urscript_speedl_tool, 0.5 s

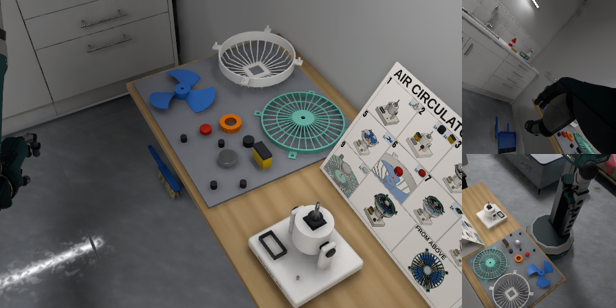R -413 776 657, 0 88 47, 9 -47 88, 38, tips 16 21 124, 21 73 125, 4 75 125. Base. Camera 926, -1 75 66, 100 1 0

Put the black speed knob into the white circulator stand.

speedl(in_tool([-0.006, -0.046, 0.085, 0.00, 0.00, 0.00]), a=5)
rq_move(143)
set_thumb([-0.003, -0.024, 0.006])
set_index([0.000, 0.016, 0.005])
set_middle([0.000, 0.007, 0.003])
set_base([0.000, 0.000, 0.000])
